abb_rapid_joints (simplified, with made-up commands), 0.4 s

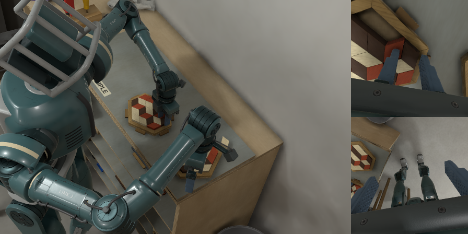R joints 104 19 -75 80 -80 111 -115, 476 -70 396, 0 0 -100, 0 -100 0, 110. L joints 4 77 -32 126 -118 77 -86, 293 347 52, 0 2 -100, 77 -64 -1, 34. Torso joints 503. Base. Camera 532 -825 1527, -10 63 -77, 96 26 8
T_ROB_R: MoveAbsJ [103.7,19.3,-75.2,80.4,-79.7,110.9,-115.2], v10, fine, tool0;
T_ROB_R: g_MoveTo 110.0;
T_ROB_L: MoveAbsJ [3.9,77.5,-32.0,126.2,-118.1,76.7,-86.0], v10, fine, tool0;
T_ROB_L: g_MoveTo 33.7;
Set_torso [502.9];
Set_base [0.0,0.0,0.0];

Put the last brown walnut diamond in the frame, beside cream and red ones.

T_ROB_L: MoveAbsJ [4.6,78.3,-31.3,127.0,-116.6,77.5,-85.8], v30, fine, tool0;
Set_base [0.0,0.1,0.0];
